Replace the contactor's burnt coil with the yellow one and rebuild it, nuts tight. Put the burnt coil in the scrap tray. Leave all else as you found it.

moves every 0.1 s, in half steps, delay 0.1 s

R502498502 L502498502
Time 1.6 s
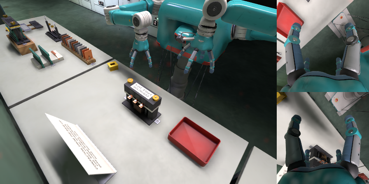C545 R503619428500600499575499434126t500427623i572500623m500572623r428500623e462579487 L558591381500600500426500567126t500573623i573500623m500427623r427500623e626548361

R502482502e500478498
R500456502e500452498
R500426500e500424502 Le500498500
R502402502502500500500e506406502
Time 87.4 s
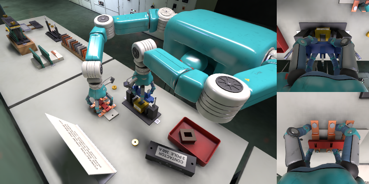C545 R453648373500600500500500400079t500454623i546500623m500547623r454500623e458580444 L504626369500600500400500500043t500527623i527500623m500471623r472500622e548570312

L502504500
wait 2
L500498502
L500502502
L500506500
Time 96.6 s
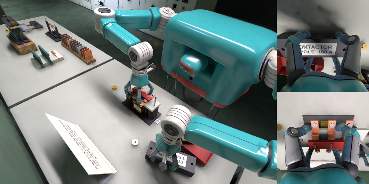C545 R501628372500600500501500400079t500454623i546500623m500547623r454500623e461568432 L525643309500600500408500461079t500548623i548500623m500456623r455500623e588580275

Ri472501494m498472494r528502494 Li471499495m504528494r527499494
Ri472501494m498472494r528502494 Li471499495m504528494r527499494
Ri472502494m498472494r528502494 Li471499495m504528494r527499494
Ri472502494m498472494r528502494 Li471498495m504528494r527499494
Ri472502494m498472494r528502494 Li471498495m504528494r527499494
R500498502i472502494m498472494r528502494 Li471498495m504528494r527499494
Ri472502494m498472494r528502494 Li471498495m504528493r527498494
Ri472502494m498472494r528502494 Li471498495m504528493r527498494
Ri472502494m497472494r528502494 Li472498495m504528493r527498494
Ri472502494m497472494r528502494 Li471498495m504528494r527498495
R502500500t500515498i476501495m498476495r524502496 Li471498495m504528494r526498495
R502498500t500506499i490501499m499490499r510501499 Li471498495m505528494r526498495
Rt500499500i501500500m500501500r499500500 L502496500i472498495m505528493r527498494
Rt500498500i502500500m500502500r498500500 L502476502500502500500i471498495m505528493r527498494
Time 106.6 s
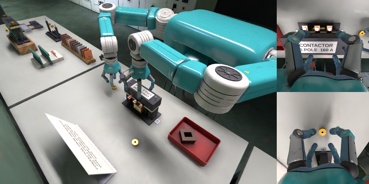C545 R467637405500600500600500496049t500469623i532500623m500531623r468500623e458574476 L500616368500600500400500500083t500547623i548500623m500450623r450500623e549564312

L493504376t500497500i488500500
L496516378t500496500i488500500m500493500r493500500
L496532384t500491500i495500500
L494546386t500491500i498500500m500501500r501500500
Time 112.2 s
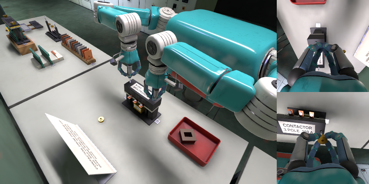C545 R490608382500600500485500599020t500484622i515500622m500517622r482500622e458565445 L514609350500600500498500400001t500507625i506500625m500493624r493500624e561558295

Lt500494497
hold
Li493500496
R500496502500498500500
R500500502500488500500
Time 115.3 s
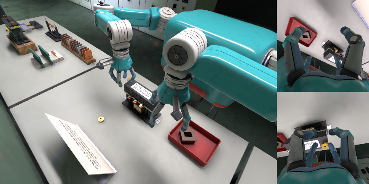C545 R480611372500600500540499592045t500471622i529500623m500529623r471500623e459566440 L520595319500600500420500440111t500562623i562500624m500438623r438500623e581554281

R468534468500602502500
R468534470500602502500
R470534470498600502500
R470534470498600502500e505514482
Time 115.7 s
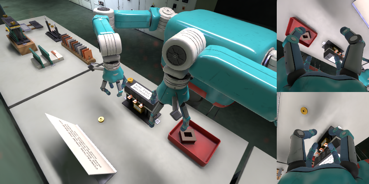C545 R472619365500600501592499539045t500471622i529500623m500529623r471500623e459570435 L521596319500600500420500440110t500562623i562500624m500438623r438500623e581555281

R468536470500602502500e508514473
R466538468500602502500e508520475
R466542466500602502500e512524467
R464550466500600502500e514530465
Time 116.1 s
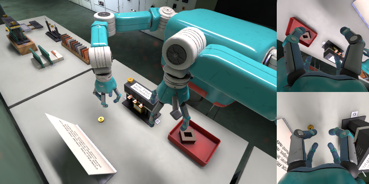C545 R465628358500600500594500466045t500471622i529500623m500529623r471500623e461574429 L521596319500600500420500440110t500562623i562500624m500438623r438500623e581555281

R466542466498582502500e514524469
R472538474498558502500
R481520483500534502500
R494506494
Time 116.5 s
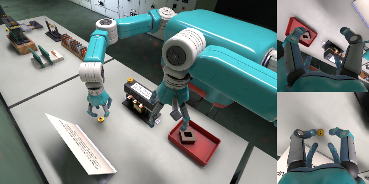C545 R458637352500600500563500422045t500471622i529500623m500529623r471500623e464579423 L521596319500600500420500440110t500562623i562500624m500438623r438500623e581555281

hold
hold
R500522502498484500500i499500500m500499500r501500500
R500544500498470500500t500503500i496500500m500496500r504500500
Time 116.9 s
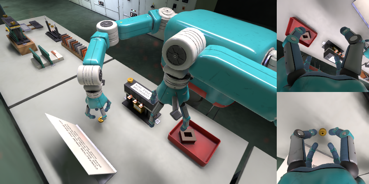C545 R457638351500600500561500421045t500471622i529500623m500529623r471500623e464580423 L521595319500600500420500440110t500562623i562500624m500438623r438500623e581554281

R500542500500478500500
R500526500500492500500t500503500
R502518502t500501500r503500499
R502512502t500505498i492500497m500491497r509500497
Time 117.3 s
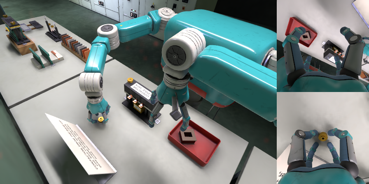C545 R457647351500600500571500430038t500474622i526500623m500526623r474500623e465584423 L521596319500600500420500440110t500562623i562500624m500438623r438500623e581555281

R502506502t500501500i498500499m500498499r502500499
Rt500505498i492500497m500492497r508500497
Rt500498501i501500501m500501501r499500501
Rt500504499i494500498m500494498r507500498
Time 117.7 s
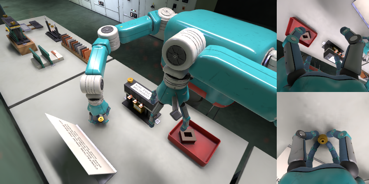C545 R457648351500600500571500430029t500477621i520500621m500520621r480500621e465585423 L521596319500600500420500440110t500562623i562500624m500438623r438500623e581555281

Rt500505498i492500497m500491497r509500497
Rt500509497i488500495m500488495r512500495
Rt500508496i487500494m500488494r513500493
Rt500507497i487500494m500489495r513500494
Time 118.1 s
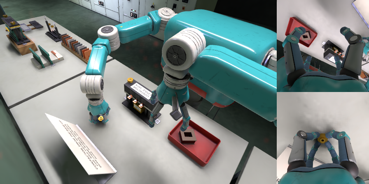C545 R457648351500600500571500430022t500481620i518500620m500516620r483500620e465585423 L521596319500600500420500440110t500562623i562500624m500438623r438500623e581555281

hold
hold
R500486500 Lt500494500i495500500m500507500r506500500
R500474500 L502496502500502504500t500488500i489500500m500512500r511500500
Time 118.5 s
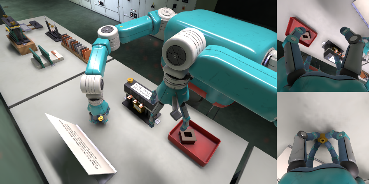C545 R457648351500600500571500430021t500481620i518500620m500516620r483500620e465584423 L521596319500600500420500440110t500562623i562500624m500438623r438500623e581555281

R502456502 L497492510507510518500m500512500r511500500
R502440502498500498500 L491488519516516533500t500492500i490500500m500512500r511500500
R502420500487500491500 L491486521521520543500t500496500i489500500m500512500r511500500
R500406502477500482500e479466544 L491488517521522545500t500496500i489500500m500512500r511500500
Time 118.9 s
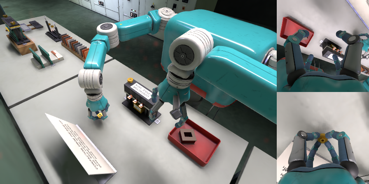C545 R457638351501600498571498430021t500481620i518500620m500516620r483500620e463579425 L519594322484598509416491446084t500549623i550500624m500452623r451500623e587558277

R500398506466500472500e474472562 L491488517521522545500t500495500i489500500m500512500r512500500
R506402504458500467500 L493490517521522543500t500493500i488500500m500512500r512500500
R526418502453500463500 L495492514523522543500t500491500i488500500m500510500r512500500
R546432497451500463500 L493492513523522545500t500488500i494500500m500505500r506500500
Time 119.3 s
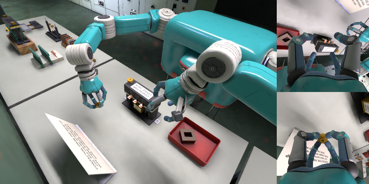C545 R458618351521593471567465435021t500481620i518500620m500515620r483500620e458577439 L516592326457586528414471457064t500543623i537500624m500466623r464500624e599567272

R560446496451500463500 L493492513521522545500t500488500i494500500m500504500r505500500
R566452495451500461500 L493492513521522543500t500498500i495500499m500504499r505500499
R570454495451500459500 L493494515523524543500t500495499i487500497m500512497r512500497
R572452493449500459500e509566543 L491494515523522545500t500498499i497500499m500502499r503500499
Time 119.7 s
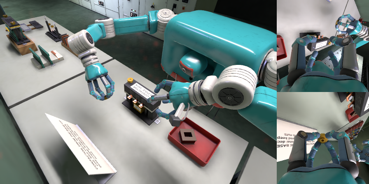C545 R472606349544568441552427455021t500481620i518500620m500515620r483500620e457588451 L514590329439562549421450464048t500533623i529500623m500472623r472500623e608581270

R576450493449500461500t500506498 L491492515521522545500t500492498i492500497m500507498r507500497
R578450493449500461500 L491492517521522545500t500498500i505500501m500495501r495500501
R580450493451500463500 L489494517521522545500t500499501
R578446491458500467500 L487492515521522545500m500494502
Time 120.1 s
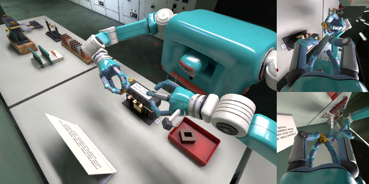C545 R488595347558527423528405487021t500481621i518500620m500515620r483500620e462605457 L511588332433531568435432467039t500528622i525500622m500476622r476500622e610599273

R568452493468500474500 L485488517521522543500m500497501r497500501
R552464496479498483500 L487488521519520539500
R528480498489498493500 L491492515512512525500
R512492499
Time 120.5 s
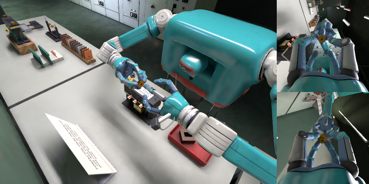C545 R501586345561501420512401508021t500481621i518500620m500515620r483500620e466613454 L508586336439501579451421464043t500528623i529500623m500472623r472500623e604617282

L502496502
R502498502500500500500
hold
hold
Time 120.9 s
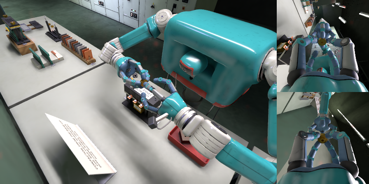C545 R501585345561500420511401508021t500481621i518500620m500515620r483500620e466613454 L508586336440500580452420464044t500528623i529500623m500472623r472500623e604617282

R502498500
R502500500
hold
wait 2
L497500510
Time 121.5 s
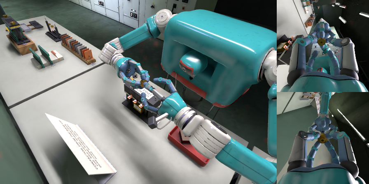C545 R501586345561500420511401508021t500481621i518500620m500515620r483500620e466614454 L508586336440500580452420464044t500528623i529500623m500472623r472500623e604617282

L491500517
L489500521
L489500521
L489498519
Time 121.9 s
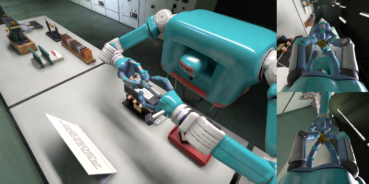C545 R501586345561500420511401508021t500481621i518500620m500515620r483500620e466614454 L506587340440500580452420464044t500528623i529500623m500472623r472500623e602617283

L491498517
Rt500507497 L493498513
L495496508
hold
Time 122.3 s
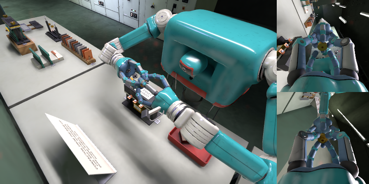C545 R501586345561500420511401508021t500481621i518500620m500515620r483500620e466614454 L504586342440500580452420464044t500528623i529500623m500472623r472500623e599617283

L500498502
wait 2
Lt500495500i495500500m500505500r505500500
hold
Lt500495500r505500500
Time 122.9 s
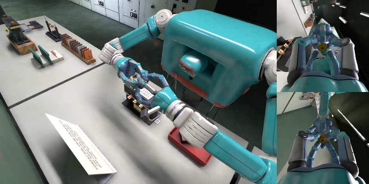C545 R501586345561500420511401508021t500481621i518500620m500515620r483500620e466614454 L504587342440500580452420464039t500526623i527500623m500473623r473500623e599617283

Lt500495500i495500500m500505500r505500500
Lt500495500i495500500m500505500r505500500
Lt500495500i495500500m500505500r505500500
Lt500495500i495500500m500505500r505500500
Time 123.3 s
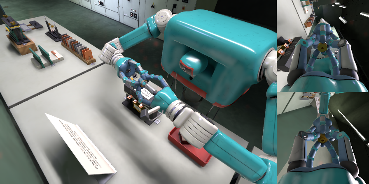C545 R501586345561500420511401508021t500481621i518500620m500515620r483500620e466614454 L504587342440500580452420464028t500520623i521500623m500479623r479500623e599617283

Lt500495500i495500500m500505500r505500500
Lt500495500i495500500m500500499r505500500
Lt500497498i496500498m500504498r504500498
Lt500493495i489500494m500512494r511500494
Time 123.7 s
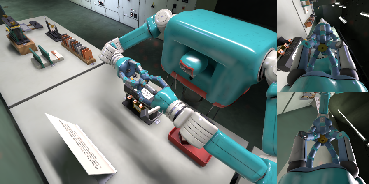C545 R501586345561500420512401508021t500481621i518500620m500515620r483500620e466614454 L504587342440500580452420464023t500516624i518500624m500480623r482500624e599617283

Lt500488493i482500490m500520490r518500490
Lt500486493i480500489m500521489r519500489
Rr513500493 Lt500487494i481500490m500520490
hold
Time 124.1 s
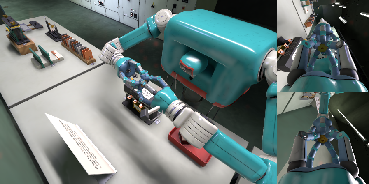C545 R501586345561500420512401508021t500481621i518500620m500515620r483500620e466614454 L504587342440500580452420464020t500515623i517500623m500482623r484500622e599617283

Lr518500490
hold
Rt500503499i494500498m500495498r507500497
Rt500500499i499500500m500499500r501500500
Rt500499500i501500500m500501500r499500500
Rt500497500i502500500m500503500r497500500
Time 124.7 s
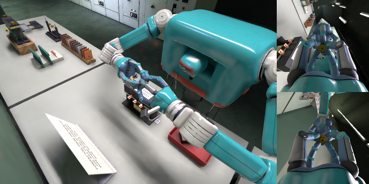C545 R501586345561500420512401508023t500480621i519500621m500516620r483500621e466614454 L504587342440500580452420464020t500515623i517500623m500482623r484500622e599617283

Rt500497500i504500500m500504500r496500500
Rt500492501i508500501m500510501r490500501
Rt500492501i509500501m500511502r490500501
Rt500493501i508500501m500510502r491500501
